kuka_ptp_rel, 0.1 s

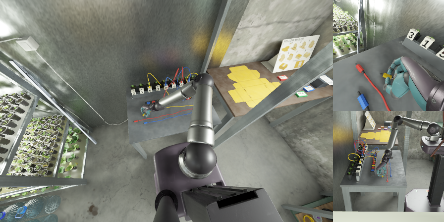R joints 23 83 43 94 8 -8 -49, 534 219 -2, -18 34 -92, 88 47 0, 1, tips 18 34 106, 20 57 108, 7 44 65, -10 40 58, -21 40 52. Torso joints 746. Base. Head -12 58. Camera 10 139 857, 52 -11 -85, -21 -98 0

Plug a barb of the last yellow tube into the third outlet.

PTP_REL {A1 -0.01, A2 -0.53, A3 0.00, A4 0.33, A5 0.20, A6 0.06, A7 0.17}
GRIP(0.0)
